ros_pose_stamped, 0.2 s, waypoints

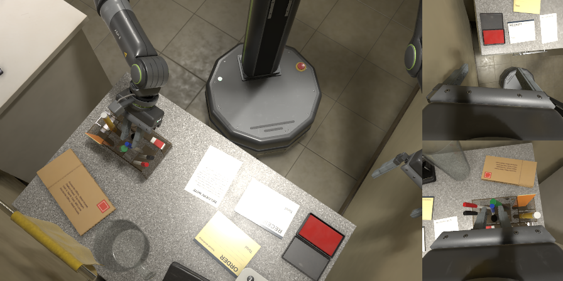R 381 -511 144, 40 -40 -82, -71 -70 0, 25. L 631 71 218, 10 -38 -92, -82 -56 14, 110. Camera 723 -367 1106, -30 5 -95, 17 99 0
right_pose: {position: {x: 0.3814, y: -0.5111, z: 0.1440}, orientation: {x: 0.881, y: -0.367, z: 0.274, w: 0.113}}
right_gripper: {position: 0.0250}
left_pose: {position: {x: 0.6307, y: 0.0709, z: 0.2178}, orientation: {x: 0.872, y: -0.448, z: 0.133, w: 0.147}}
left_gripper: {position: 0.1100}

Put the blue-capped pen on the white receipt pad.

right_pose: {position: {x: 0.3841, y: -0.5142, z: 0.1388}, orientation: {x: 0.881, y: -0.367, z: 0.275, w: 0.113}}
left_pose: {position: {x: 0.6304, y: 0.0713, z: 0.2177}, orientation: {x: 0.872, y: -0.448, z: 0.134, w: 0.147}}
